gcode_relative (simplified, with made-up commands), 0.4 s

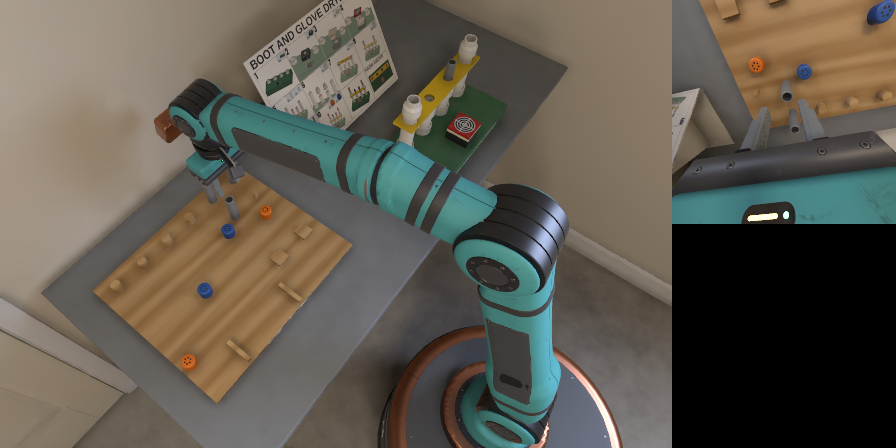R 762 265 144, 0 0 -100, -26 97 0, 39. Base. Camera 156 432 989, 40 -30 -87, -60 -80 0

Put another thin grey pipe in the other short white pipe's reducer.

G91 G1 X0.1 Y2.7 Z-15.5
